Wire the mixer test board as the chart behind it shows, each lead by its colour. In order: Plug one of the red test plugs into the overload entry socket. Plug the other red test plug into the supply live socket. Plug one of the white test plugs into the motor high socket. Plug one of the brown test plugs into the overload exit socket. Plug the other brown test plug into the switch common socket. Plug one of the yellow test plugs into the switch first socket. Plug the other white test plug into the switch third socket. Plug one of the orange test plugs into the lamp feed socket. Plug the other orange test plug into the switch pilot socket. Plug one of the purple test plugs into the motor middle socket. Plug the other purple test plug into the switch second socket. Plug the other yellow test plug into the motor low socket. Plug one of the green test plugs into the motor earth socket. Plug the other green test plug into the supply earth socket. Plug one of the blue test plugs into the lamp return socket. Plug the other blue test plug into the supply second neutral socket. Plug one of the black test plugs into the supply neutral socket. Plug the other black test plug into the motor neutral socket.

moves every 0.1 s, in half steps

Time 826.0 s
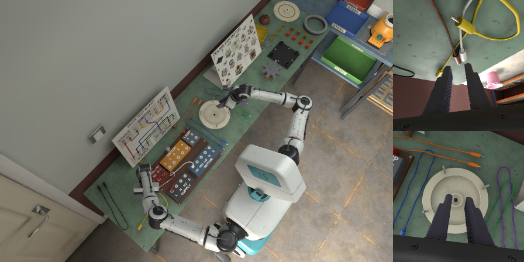C567 R550917468462591517541500591024e649858438 L453946315505574433600500508024e472861298

L507528435489484499500
L505532452492490499500
L505532471
L501522486
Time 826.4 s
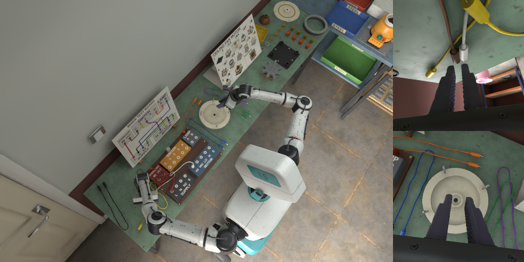C567 R550917468462591517541500591024e649858438 L454953305511570429599500515013e471865294

L499512496
hold
L500502500
L500500500500500500488
hold
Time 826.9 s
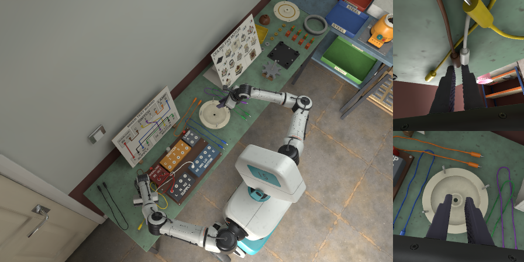C567 R550917468462591518541500591024e649858438 L454954304511570429599500515013e471866294

hold
hold
hold
hold
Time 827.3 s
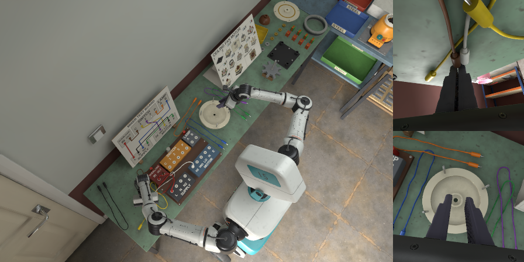C567 R550917468462591517541500591024e649858438 L454954304511570429599500515002e471866294

L502498490
L504498479
L503498472
L503498469
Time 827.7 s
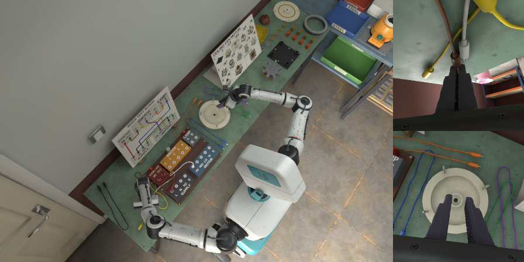C567 R550917468462591517541500591024e649858438 L455954299510570429599500515002e470865290

L506500469
L506500469
L505500471e494488477
L504500476500500500521
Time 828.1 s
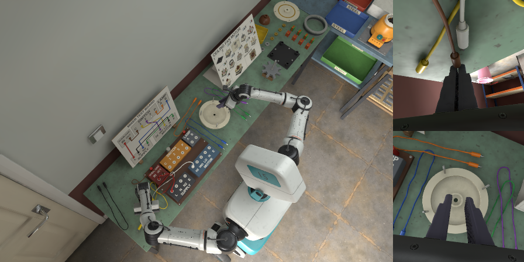C567 R550917468462591517541500591024e649858438 L456954293510570429599500515002e468863283

L503500487
hold
hold
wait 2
L500498500
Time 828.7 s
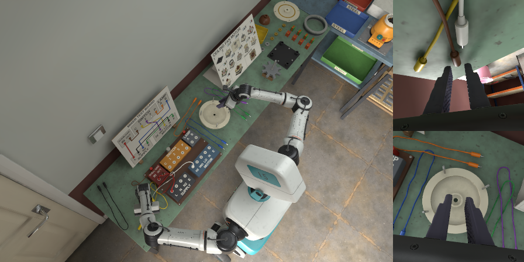C567 R550917468462591517541500591024e649858438 L456954292510570429599500515023e468862282

L500482503
L497464513
L494464533
L493474552
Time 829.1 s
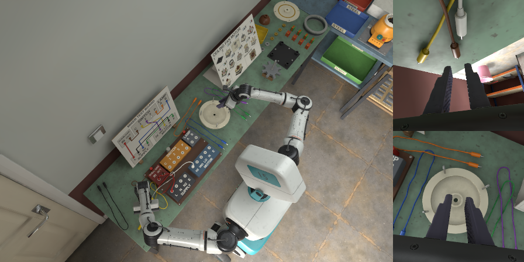C567 R550916468462591518541500591024e649858438 L456948295511570429599500515023e468860283

L491480562
L491484562
L493488549
L495492535
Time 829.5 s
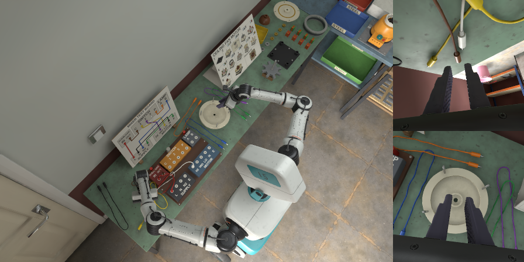C567 R550917468462591518541500591024e649858438 L454944308511570429599500515023e470861294

L497496518
hold
hold
L502506486
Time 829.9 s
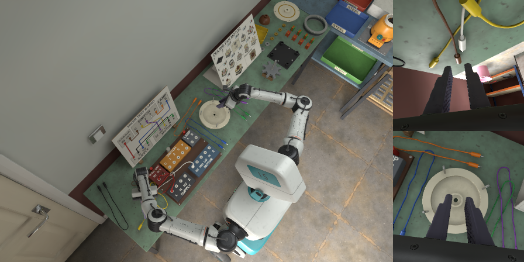C567 R550917468462591518541500591024e649858438 L453944310511570429599500515023e471861297

L504512473
L505528465500498500500e495504478
L505542465500496500500
L504542476
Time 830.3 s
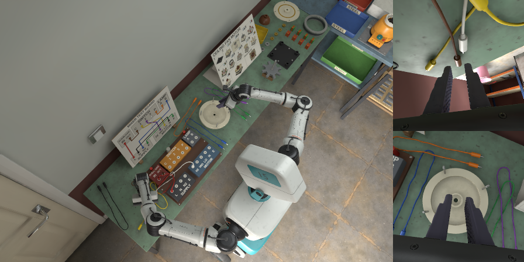C567 R550916468462591518541500591024e649857438 L454950304511570429599500516023e470863292

L501532489
L502520496
L502510499
L500504500
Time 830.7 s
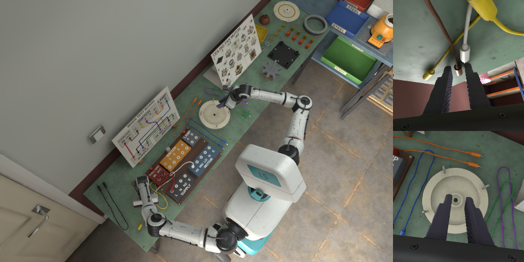C567 R550917468462591517541500591024e649857438 L455954302512569429599500517023e471866292

hold
hold
L500504500502500499477
hold
hold
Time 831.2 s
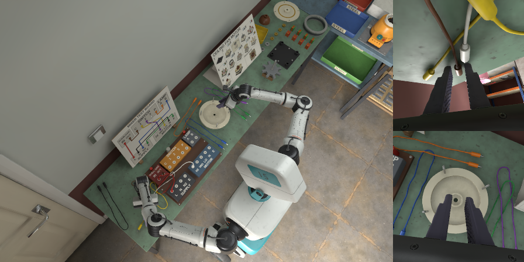C567 R550917468462591517541500591024e649857438 L455954302512570429599500517016e471866292

hold
hold
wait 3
L501494502
L503480503503500503500
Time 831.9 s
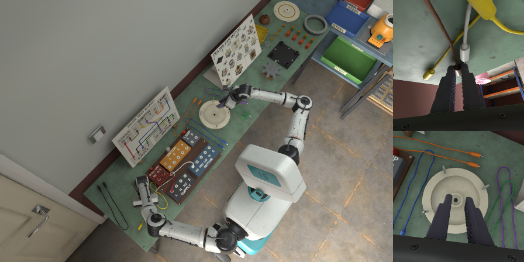C567 R550917468462591517541500591024e649857438 L455953302512570430599500517011e471865292

L503450507509498511500
L504422512516496520500
L504400515524494527500e482414424
L505390519531490532500
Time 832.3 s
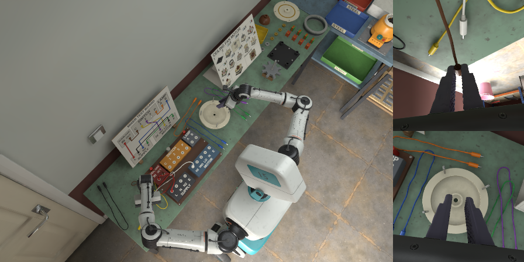C567 R550917468462591517541500591024e649857438 L455935305500581442597515521011e467852279

L511390532535488534500
L517398550537488537500
L526420580543486537500
L533448604549484535500e504468499
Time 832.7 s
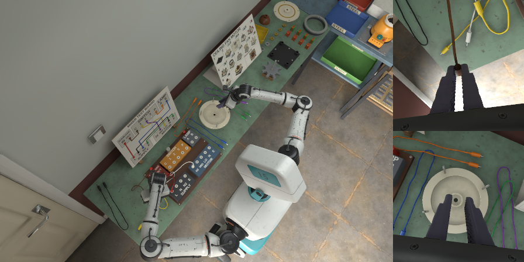C567 R550917468462591517541500591024e649857438 L460915319480593469587532538011e467839266

L537474619552482533500e501482520
L539492625556482532500e499496534
L539500628559482529500e497508541
L540502629560484523500e499512552
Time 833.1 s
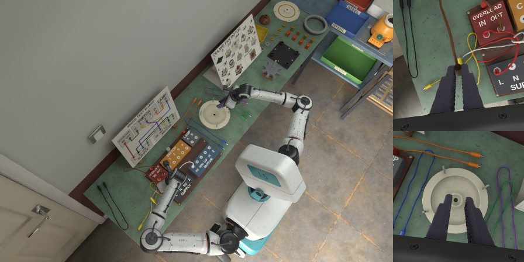C567 R550916468462591518541500591024e649858438 L469913346460591505573529562011e467837273

L540502629559486519500
L541504627558488518500
L538512621554490513500
L535528610546494509500e510552569
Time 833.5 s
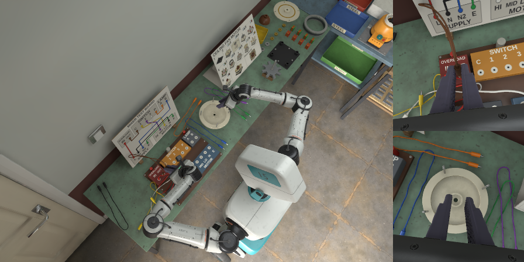C567 R550917468462591518541500591024e649858438 L478915373448578536565508576011e468844288

Re500500500 L523550576533496506500e511554552
L511564540518498503500e510552531
L503552513
L498532501
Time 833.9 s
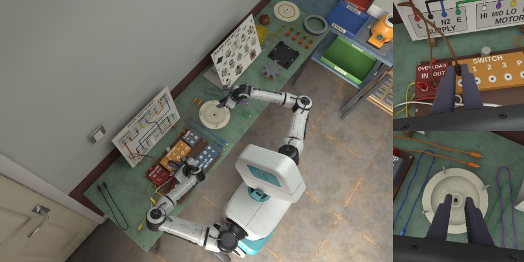C567 R550917468462591518541500591024e649858438 L480925381446572544563500577011e470854297

L499514498500500500500
hold
hold
hold
L498514501
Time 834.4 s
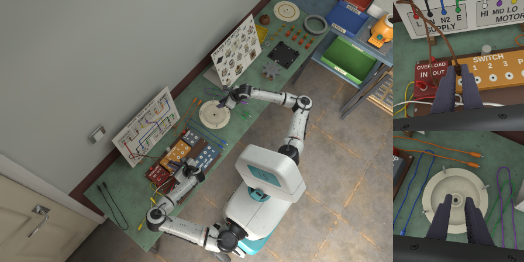C567 R550917468462591517541500591024e649858438 L480927381446572544563500577011e470855297

L498528501
L497538500
L499544498e504520505
L500538500
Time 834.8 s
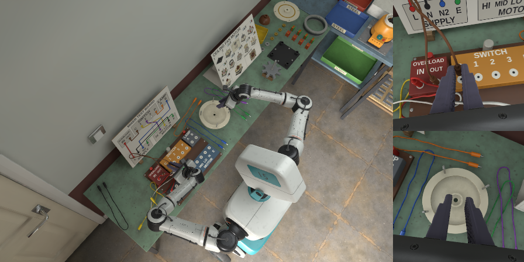C567 R550917468462591518541500591024e649858438 L480934381446572544563500577011e471859297

L500528500
L499518498
L499514498
L500512500
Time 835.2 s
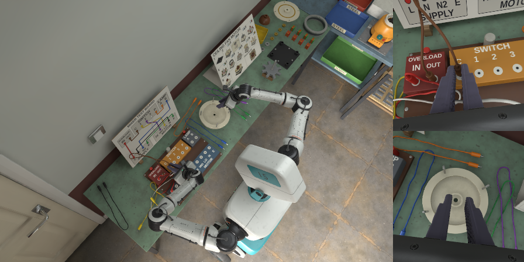C567 R550917468462591518541500591024e649858438 L480939381446572544563500577011e472862298

L500512500
hold
hold
hold
L500514497496500498500
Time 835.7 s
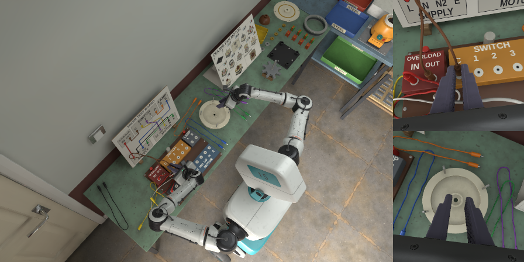C567 R550917468462591518541500591024e649858438 L480940381446572544563500577012e472863298

L502524496495500497500
L502532493493500495500
L504538489492500493500
L503538487
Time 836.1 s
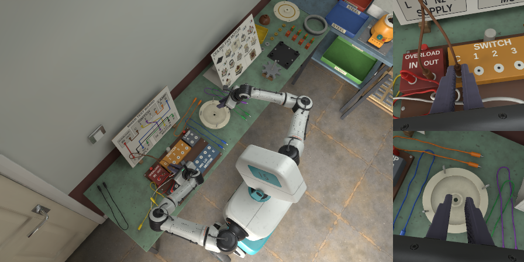C567 R551916468462591518541500591024e649858438 L480942381447572544563500577012e472864298

L504528489
L501516494496500495500e501496504
L500502500499500498500
L498500501500500500500
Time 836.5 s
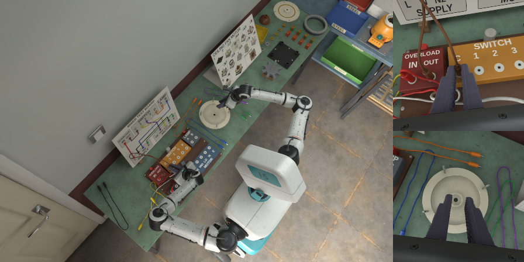C567 R550917468462591517541500591024e649858438 L480942381447572544564500577011e472864298

hold
L498498501
hold
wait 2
L498498501500500500512
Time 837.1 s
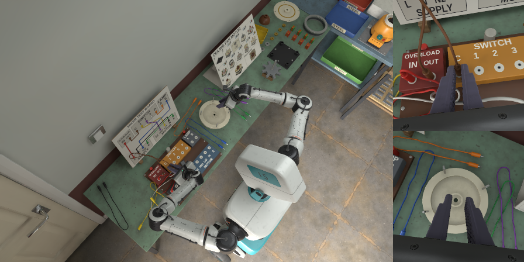C567 R550917468462591517541500591024e649858438 L480942381447572544564500577011e472864298

hold
hold
hold
L505498496
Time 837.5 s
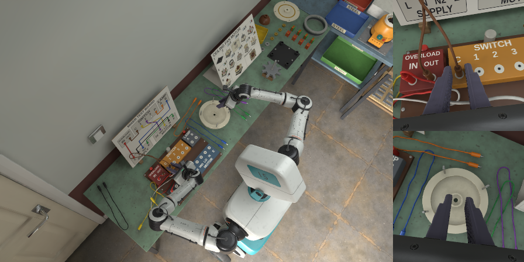C567 R550917468462591517541500591024e649858438 L480942381447572544564500577023e472863298

L511490491
L522468482
L535440470
L532422466511490494500e489470480
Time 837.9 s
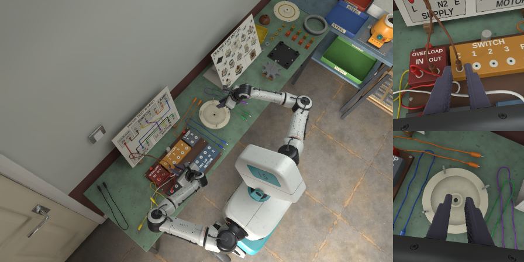C567 R550917468462591517541500591024e649858438 L485932376447572545563498578023e471861296

L516420472528472480500e487480462
L496434470542458469500e486502434
L482456458546454465500e487516410
L477474449548454464500e491524394
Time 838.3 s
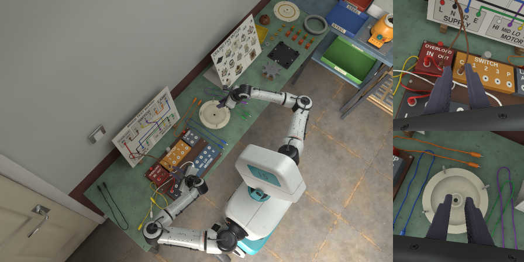C567 R550917468462591517541500591024e649857438 L484919368449570551533461586023e468860283

L474486446547456462500e501524386
L474492446545456461500e509520384
L476496448547458459500e521512386
L477498449546458458500
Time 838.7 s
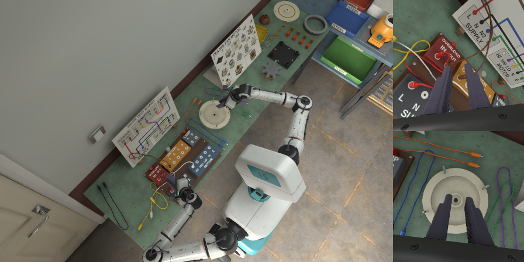C567 R550917468462591517541500591024e649857438 L478918356452566558489430570023e470864258

L477500452544458456500
L480500459537466463500e540510406
L487500472525478474500e535512435
L492500481519484482500e528510455
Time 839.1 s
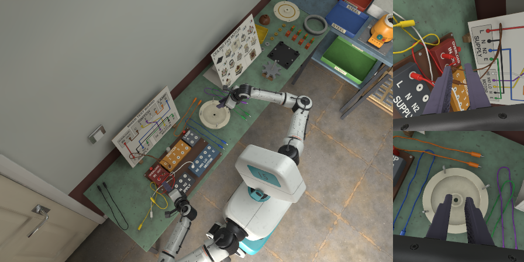C567 R550917468462591517541500591024e649858438 L475918349455563563456422545023e477865238

L492500486516486485500e528518462
L492502486513486484500e531530459
L492502483515486483500e538532461
L492500483515488483500e543532460
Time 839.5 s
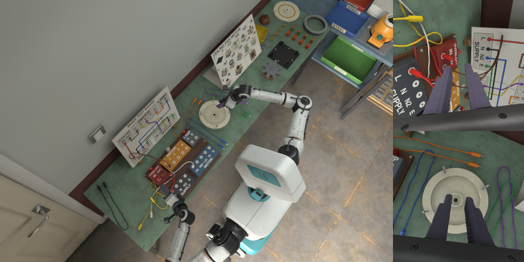C567 R550917468462591517541500591024e649858438 L473918345456561566442425531023e484871229

L492500483515488483500e545532461
L492500481515486483500e546530465
L492500481515484483500e546530468
L491500482516486485500e549528471
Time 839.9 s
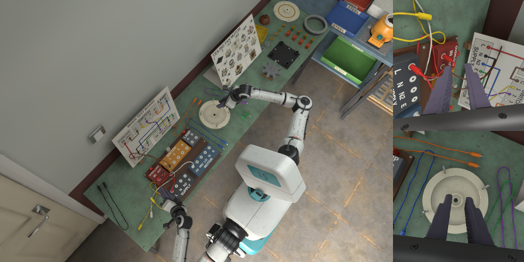C567 R550917468462591517541500591024e649858438 L471918341457560568430431517023e494877221

L489502480518484481500e553528470
L487508474523480471500e568532466
L485510469528476465500e582536467
L481514461531470459500e598546472
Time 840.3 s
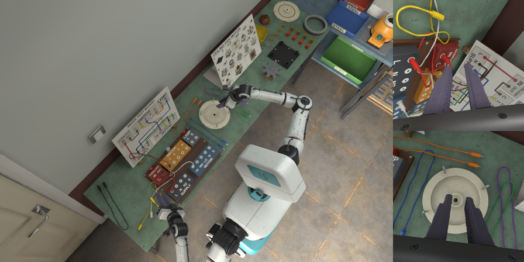C567 R550917468462591517541500591024e649858438 L469919335460557572415449493023e508883214

L479522458534466452500e612562486
L477534459537466447500e617572505
L481544464538466446500e612576528
L487552472537468444500e598572542
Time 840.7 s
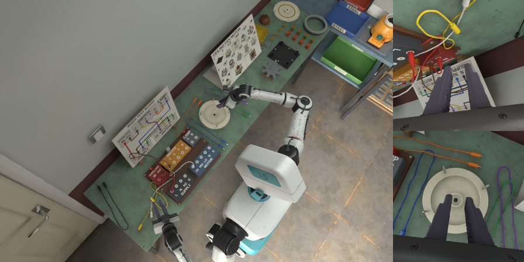C567 R550917468462591517541500591024e649858438 L464928327463552577408493461023e533898214

L491558479536470443500e570552539
L493564485534472444500e540530527
L494568489530474448500
L497560493521482462500
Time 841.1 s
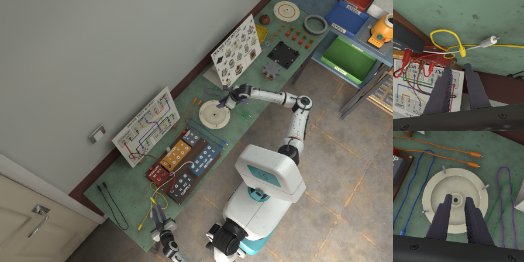C567 R550917468462591517541500591024e649858438 L463942323467546582424539448023e543906221

L498542494509492482500
L499522496
L499508498
L500502500
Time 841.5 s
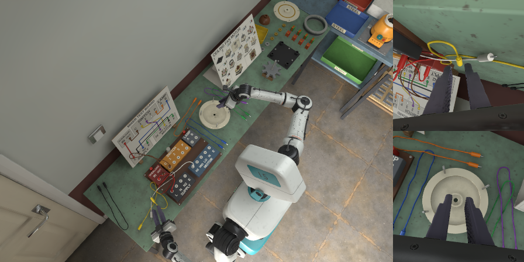C567 R550917468462591517541500591024e649858438 L462946323467546583427543447023e544907223

hold
hold
L494506512503498503500
L489516524505496503500
L483524539507496502500
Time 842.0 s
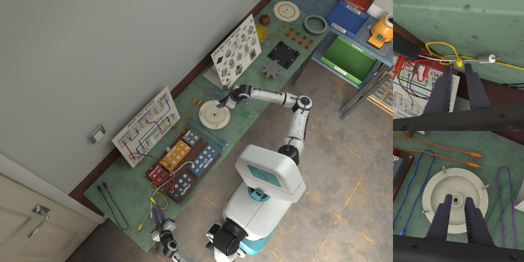C567 R550917468462591518541500591024e649858438 L461948325466544583427543447023e545910225

L479526548505494503500
L483522539504496502500
L489514527
L494516518
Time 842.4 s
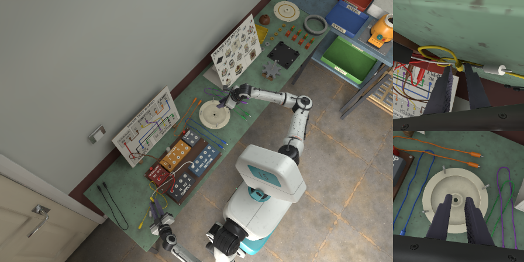C567 R550916468462591518541500591024e649858438 L458951333462540584428544447023e542915232

L497516513499500498477
L499516508
hold
hold
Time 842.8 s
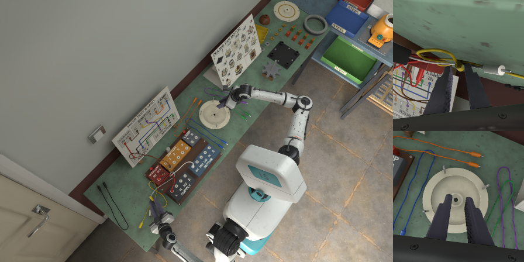C567 R551916468462591518541500591024e649858438 L457951334461540583428543446023e542915233

hold
hold
hold
hold
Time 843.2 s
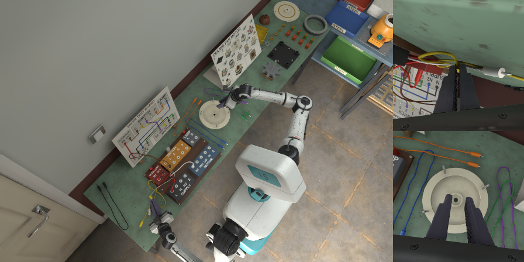C567 R550917468462591518541500591024e649858438 L456952335461540583428543446005e542916234

L503500503497502497500
L501486504496502498500
L495456509487498503500e503508516
L488432510475492507500e517530559
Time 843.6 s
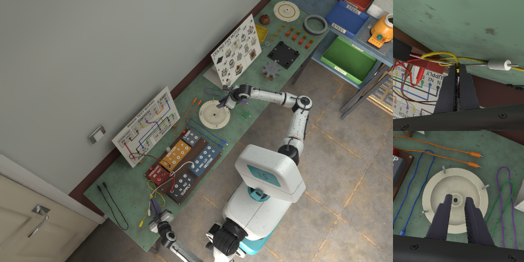C567 R550917468462591518542500591024e649858438 L456948336462543582427540444005e542916235

L463428517462486510500e512556632
L438436525453482512500e482556687
L421470530452482511500e457530689
L422512534457484507500e456506662
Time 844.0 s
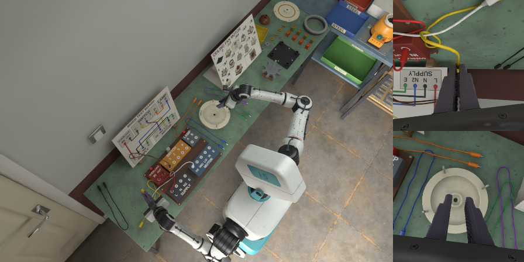C567 R550917468462591518542500591024e649858438 L445935342449562560433514428005e539926269

L445540527468490505500e476496601
L471552515481496505500
L488552504
L497544500
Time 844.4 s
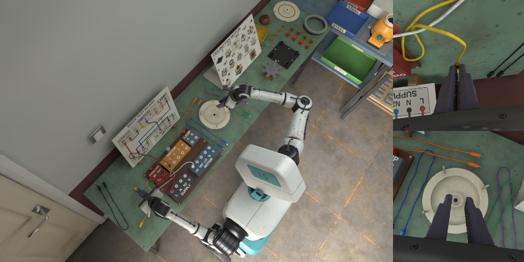C567 R550917468462591518541500591024e649858438 L437945346445569547436501423005e536925282

L500538500
L500536500
L502532499
L502524499499500498518
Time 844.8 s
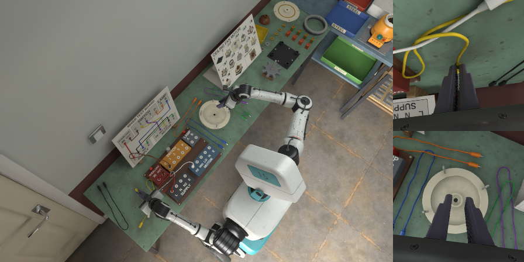C567 R550917468462591517541500591024e649858438 L437953346445569547436501423005e539926281

L500514500
hold
L500512500499500498500
hold
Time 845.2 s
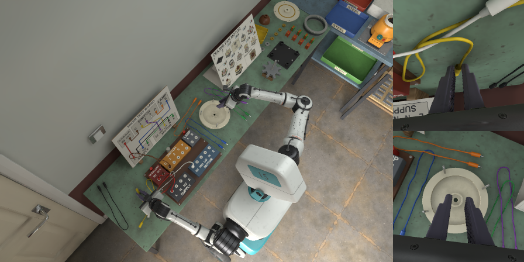C567 R550917468462591518541500591024e649858438 L437954346445569547436501423023e539926281

hold
L500498500
L508484494e500500490
L516464487e506500488
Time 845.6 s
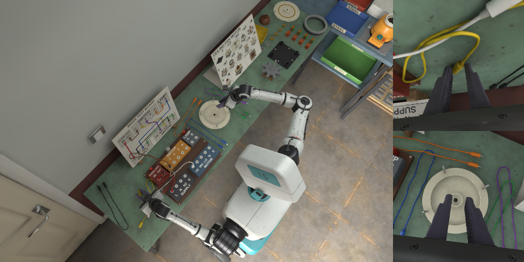C567 R550917468462591517541500591024e649858438 L437953345445569547436501423023e539926281

L522456482e508502491
L522456482e509502492
L514472489
L505488496
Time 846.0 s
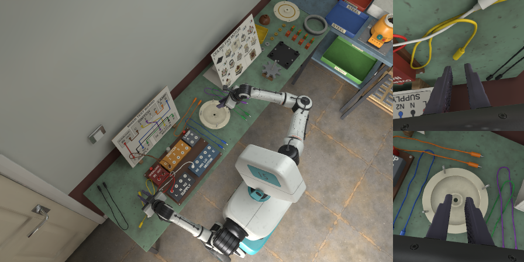C567 R550917468462591517541500591024e649858438 L441944342445569547436500423023e541926279

hold
hold
L499490498500502500500
L499480493500510500500e489498506
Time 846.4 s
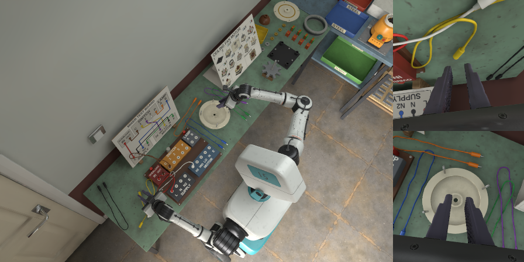C567 R550917468462591517541500591024e649858438 L441943342445569547435501424023e540926279

L499474480497532500500e468498502
L503478469496556498500e440496477
L503496462499568498500e427490441
L503518462503566500500
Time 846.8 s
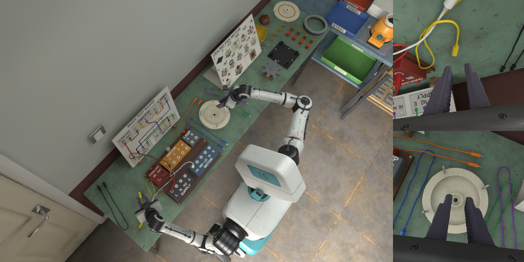C567 R550917468462591517541500591024e649858438 L442940336466571562413500452023e529925274

L503524475504540502500
L503522487501514502500
L503514497
L500506500
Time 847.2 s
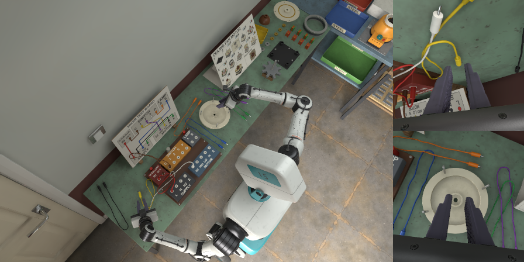C567 R550917468462591517541500591024e649857438 L442944332477569568405500468023e525924267

hold
hold
L497504515
L491510530
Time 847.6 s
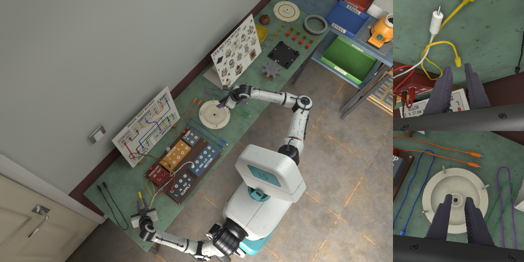C567 R550917468462591518541500591024e649857438 L442945333477569568405500468023e525924268

L486522543
L484534547502500499500
L488536536
L495534519500500500500
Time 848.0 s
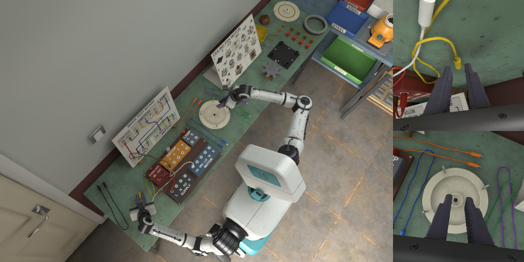C567 R550917468462591517541500591024e649857438 L439951342478569569405501468023e523923274

L498522507
L500512503
L500506500
hold
